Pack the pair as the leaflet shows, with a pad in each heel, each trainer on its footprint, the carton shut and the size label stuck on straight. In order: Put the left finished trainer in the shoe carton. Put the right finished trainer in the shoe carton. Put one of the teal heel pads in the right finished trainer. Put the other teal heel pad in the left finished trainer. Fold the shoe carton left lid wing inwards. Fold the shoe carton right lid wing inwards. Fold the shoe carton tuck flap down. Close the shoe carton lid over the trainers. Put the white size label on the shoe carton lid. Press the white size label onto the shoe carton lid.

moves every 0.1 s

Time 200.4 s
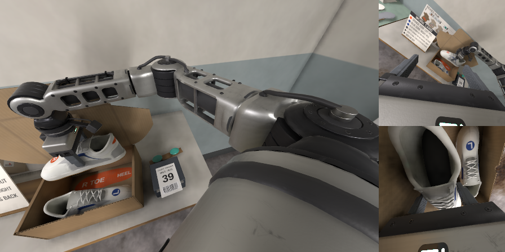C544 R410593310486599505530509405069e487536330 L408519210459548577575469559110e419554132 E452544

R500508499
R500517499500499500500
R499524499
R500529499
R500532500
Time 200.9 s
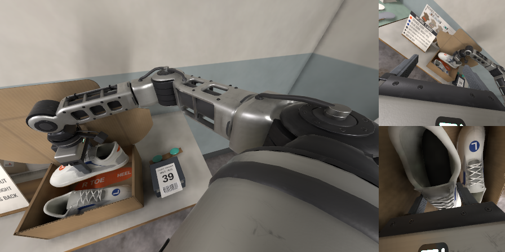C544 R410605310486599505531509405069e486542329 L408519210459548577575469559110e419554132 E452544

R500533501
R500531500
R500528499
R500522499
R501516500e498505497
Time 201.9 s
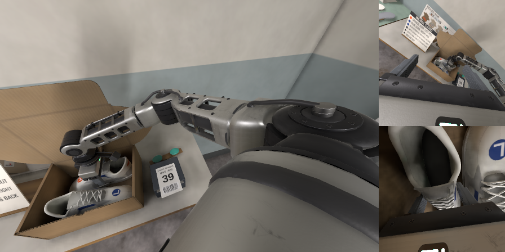C544 R410628310486599505531509405069e485554324 L408520210459548577575469559110e419555132 E452544

R500502499501500500510
R500500500501500500508
hold
hold
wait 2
R501490500
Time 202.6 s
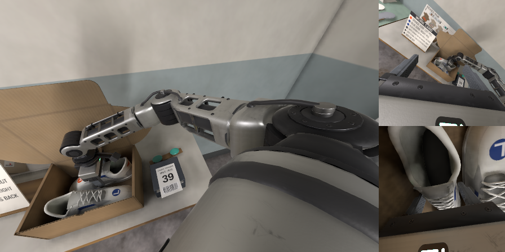C544 R410628310486599506531510406077e485554324 L408520210459548577575469559110e419555132 E452544

R501479500
R500472500
R499469500
R500463500
R502459500e501477507
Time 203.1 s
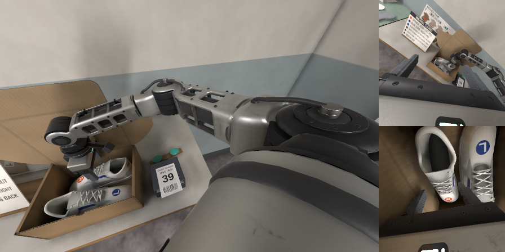C544 R410613310486599506531510406077e486547328 L408520210459548577575469559110e419555132 E452544

R512460500499499501500e511476514
R525467500498499502497
R540482499496498504500
R552496499495496505500
R558503499495496505500
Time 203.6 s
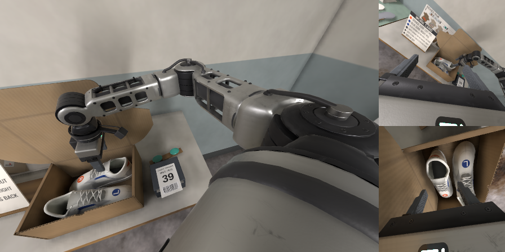C544 R427599309480598500534508406074e503540340 L408520210459548577575469559110e419555132 E452544

R558503498495496505497
R558503498495496506500
R558504500495496506500
R558505505494495506500
R555507510494495506495e578494493
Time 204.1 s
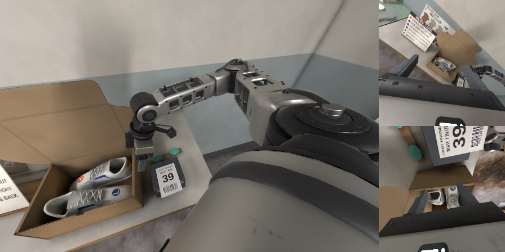C544 R458600310469594490541504409071e540542346 L408520210459548577575469559110e419555132 E452544

R550511520495496505500
R542513531495496505497
R528516543496497505500
R514518550497497504497
R501522552498497503500
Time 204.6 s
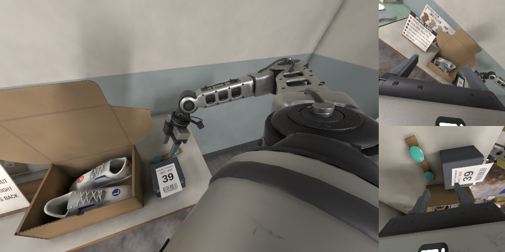C544 R477608329461590480546500411060e568539339 L408520210459548577575469559110e419555132 E452544

R491526546498498503500
R481530521498498504500
R474531496498498504500
R476525485499498502500
R483515486500499501500
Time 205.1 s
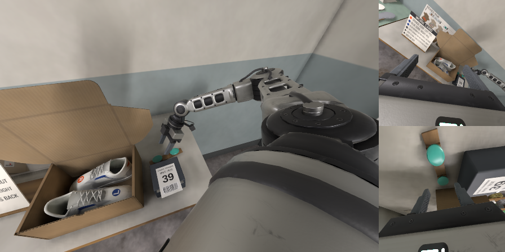C544 R467623338456586475550500413060e557547342 L408520210459548577575469559110e419555132 E452544

R492507491500500501500
R497502496e498499501
Re498498501
hold
R500500500
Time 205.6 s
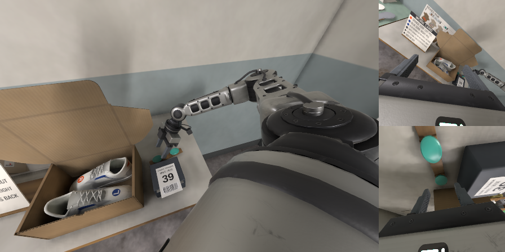C544 R465625335455586475550500413060e555548343 L408520210459548577575469559110e419555132 E452544

hold
R499502500500500500497
R495509497
R492516495500499500500
R491518495
R491517495500500500497
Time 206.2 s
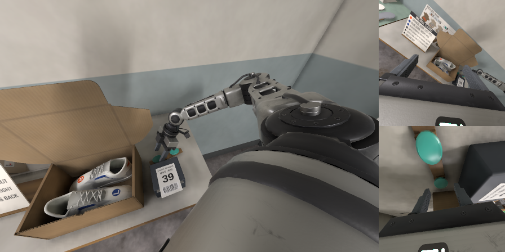C544 R462631334456586474551500414057e551551343 L408520210459548577575469559110e419555132 E452544

R492515496
R494513496
R496508498
hold
hold
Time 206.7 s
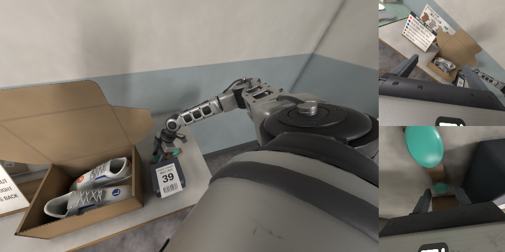C544 R459636332456586474550500414054e547554343 L408520210459548577575469559110e419555132 E452544

R501499500500500500460
R501500500500500500460
R500500500500500500460
R500500500500500500490
R500500500500500500490
R500500500500500500490
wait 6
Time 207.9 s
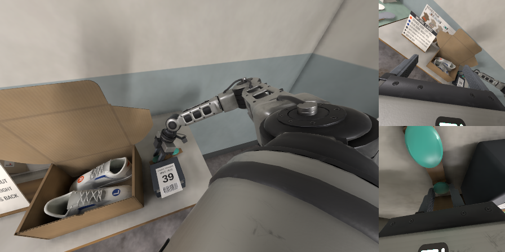C544 R459636332456586474550500414036e547554343 L408520210459548577575469559110e419555132 E452544

R505490503
R510480506
R515473508e519482500
R518470508500500499500
R524469506502501497500
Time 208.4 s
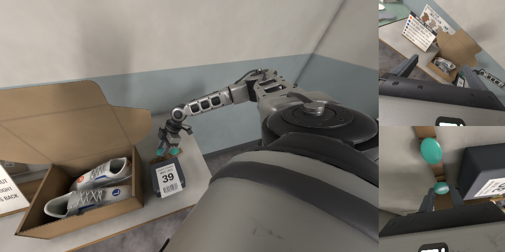C544 R467623336456586475550500413036e555547343 L408520210459548577575469559110e419555132 E452544

R531470502503503494500
R538470498505505490500
R540469493506506487500
R525467484507506486500
R505467476508506485500
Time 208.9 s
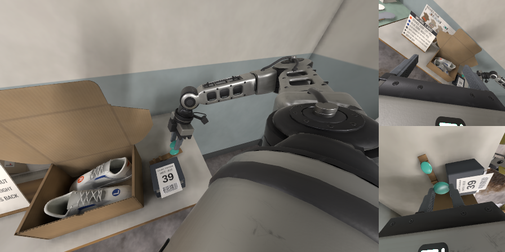C544 R483608332471595487542501409036e569538339 L408520210459548577575469559110e419555132 E452544

R482472473507505488500
R465478473505504492500
R456483473503503494500e435498519
R454487474503503495500
R452491477503502495500
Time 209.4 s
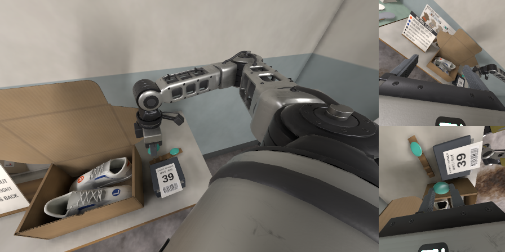C544 R463596316487599499535503406036e540538347 L408520210459548577575469559110e419555132 E452544

R450495480503502496500
R449503485503502496500
R450511491503502496500
R453520498503502496500
R458526504503502497500e458508482
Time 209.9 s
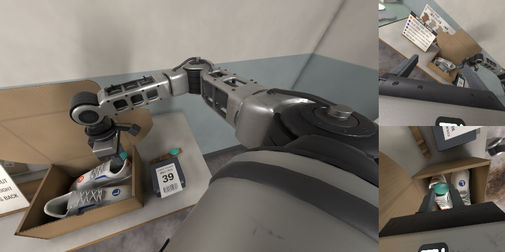C544 R437601311496600504532505405036e506540341 L408520210459548577574469559110e419555132 E452544

R468523506503502498500
R478516505502501499500
R489509503
R496504502
hold
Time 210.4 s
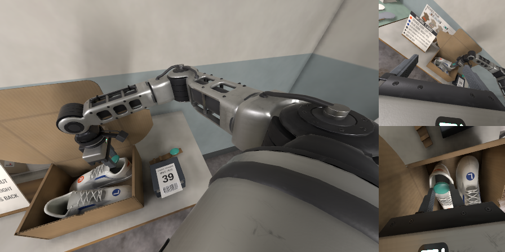C544 R428607313498600507530507405036e495543336 L408520210459548577575469559110e419555132 E452544

hold
hold
R500508502500501500500
R499516504
R498519504
R498517502
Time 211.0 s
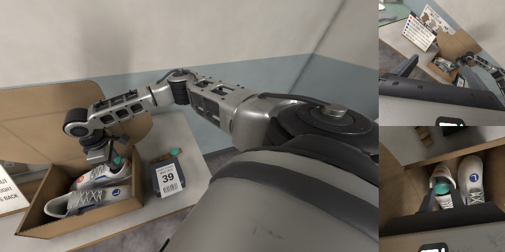C544 R428612314498600507529507405036e495545335 L408520210459548577575469559110e419555132 E452544

R496515500
R495513499
R496513500
R498513501
R499513500
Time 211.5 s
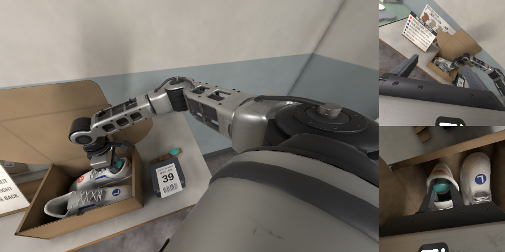C544 R426620314498600507529507405036e494550333 L408520210459548577575469559110e419555132 E452544

R500513500
R500508500
R500504500500500500510
R501503501500500499506
hold
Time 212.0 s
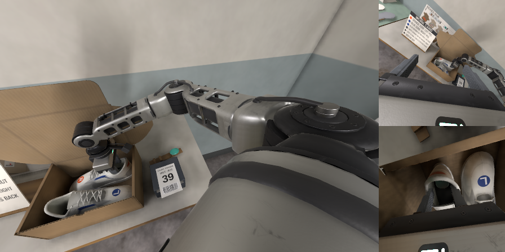C544 R426623314498600507529507405041e493551332 L408520210459548577575469559110e419555132 E452544

R501503500500500500500
hold
hold
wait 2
R501503500500500500490
R501503500500500500490
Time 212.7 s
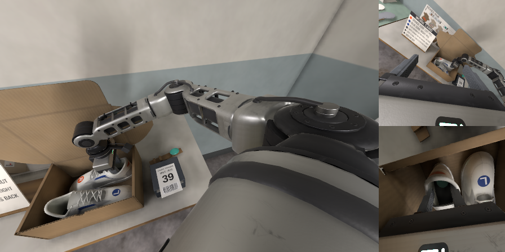C544 R426624314498600507529507405031e493551332 L408520210459548577575469559110e419555132 E452544

R500502500500500500490
R500499501500500500490
R500499500
hold
R500496500
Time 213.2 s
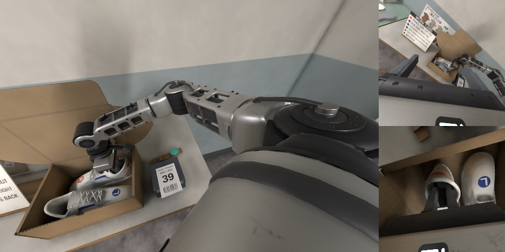C544 R426624314498600507530507405020e493552332 L408520210459548577575469559110e419555132 E452544

R500489499
R501479499e500487504
R501471498e500481505
R502469499e502483505
R502473499
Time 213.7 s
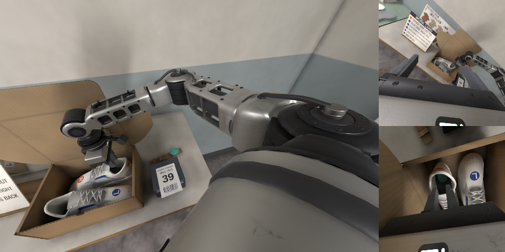C544 R426611314498600507530507405020e494545334 L408520210459548577575469559110e419555132 E452544

R502481499
hold
hold
hold
R500500500
R500498500
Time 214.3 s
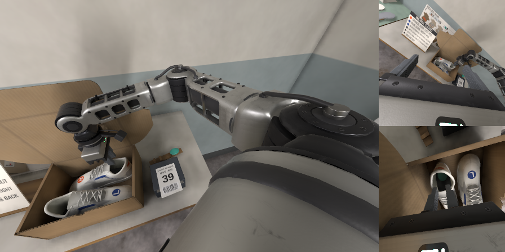C544 R427607313498600507530507405020e495543335 L408520210459548577575469559110e419555132 E452544

R502489498500502500500
R507481496500505501512
R521484491498514502500
R536492487496524504511
R543499491495530504500
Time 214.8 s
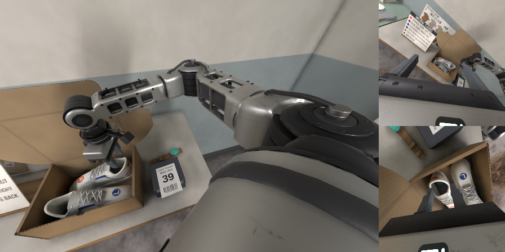C544 R438601309495600504503504400040e502541340 L408520210459548577575469559110e419555132 E452544

R544503498494533504506e543502516
R544505505493533503500e549504514
R543506511493533502504e553505511
R542506514493533502500e555504507
R540507516492533502505e557501503
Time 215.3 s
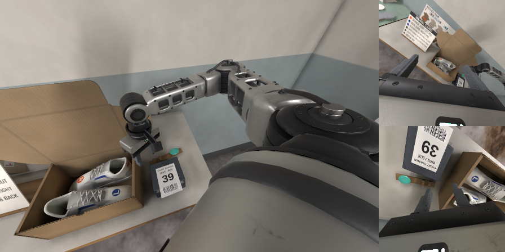C544 R459603313490599497449492414050e529543346 L408520210459548577575469559110e419555132 E452544

R538507518492533502500
R536508519492532502504
R532508519492532501500
R528509518491532501500
R523510518491532500500
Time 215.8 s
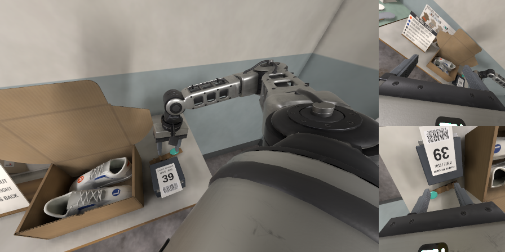C544 R479608324481598489408479469059e558542343 L408520210459548577575469559110e419555132 E452544

R519511519491532500500
R514512518490532500500
R510513518489531499500
R506513518489531499500
R503514518488531499500
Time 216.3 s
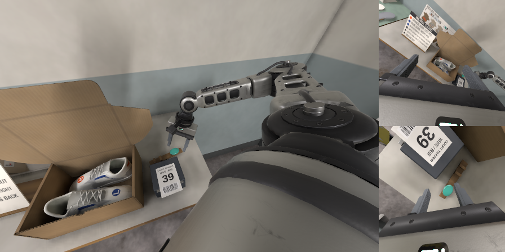C544 R485614333475595484405479525059e568541339 L408520210459548577575469559110e419555132 E452544

R500515517488531498500
R498515518488531498500
R497515518488531499500
R498514517489530499500
R498511513491524499500e496500502
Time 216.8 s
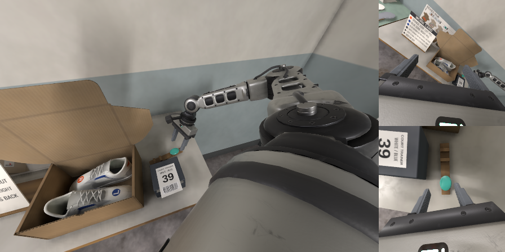C544 R484623344465591479440496580059e567544339 L408520210459548577575469559110e419555132 E452544

R499507509493516499500
R499503506497509500500
R500502502499504500500
hold
hold
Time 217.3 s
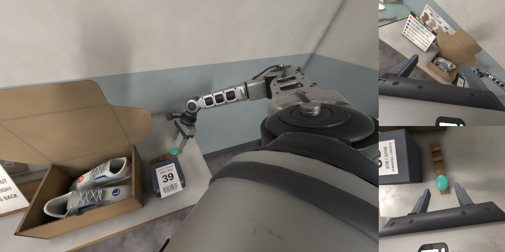C544 R484624346463591479450500587059e566543339 L408520210459548577575469559110e419555132 E452544

R497509498
R493518496500499500497
R492521495
R493519496
R494516497
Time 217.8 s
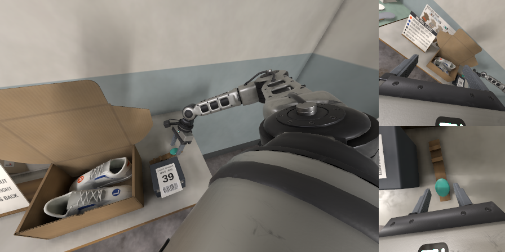C544 R480633344464591479450500586056e562547341 L408520210459548577575469559110e419555132 E452544

R495513497
R497507498
hold
R500500500
R500500500500500500460
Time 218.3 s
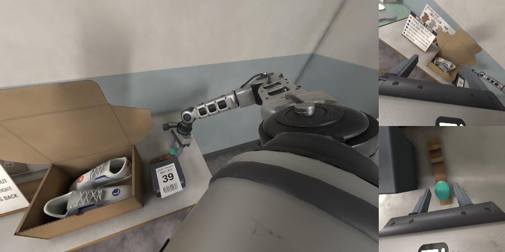C544 R479636343463591479450500586056e560549341 L408520210459548577575469559110e419555132 E452544

R500500500500500500460
R500500500500500500460
hold
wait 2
R500489500
R501477500
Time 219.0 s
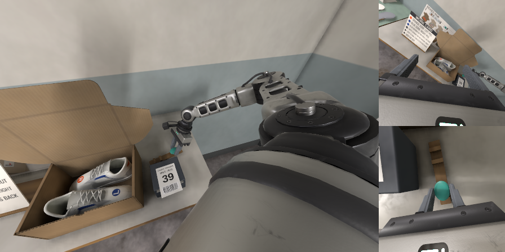C544 R479633343463591479450500586036e560548341 L408520210459548577575469559110e419555132 E452544

R503469498502495500500
R507467494504489501500
R511468490507483501500
R514471487509479501500
R515473486509477502500
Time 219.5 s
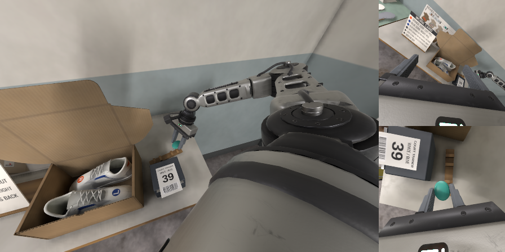C544 R484617339467592480431491572036e569541338 L408520210459548577575469559110e419555132 E452544

R514475486509476502500
R509476485509476501500
R502477484509476501500
R494479482509475501500
R488481481508475501500
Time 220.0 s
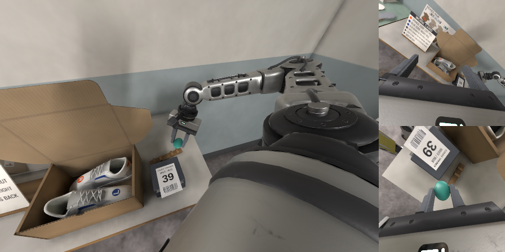C544 R486603329473595483406478525036e572538337 L408520210459548577575469559110e419555132 E452544

R481482479508476501500
R476483478508476501500e470501515
R470484477507476500500e459503517
R466485476507476500500e451504516
R463488475506475500500e447503514
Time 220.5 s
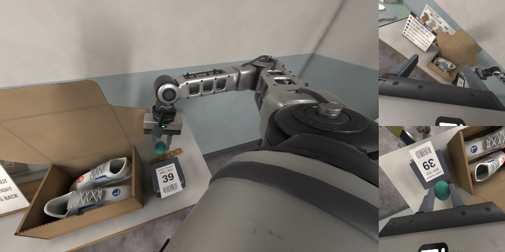C544 R471594317480597486405477477036e554540344 L408520210459548577575469559110e419555132 E452544

R461490476506475501500e444500510
R460493477506475501500e443501505
R460495478506475500500e442501500
R460499478505475500500e443500495
R460502479505475500500
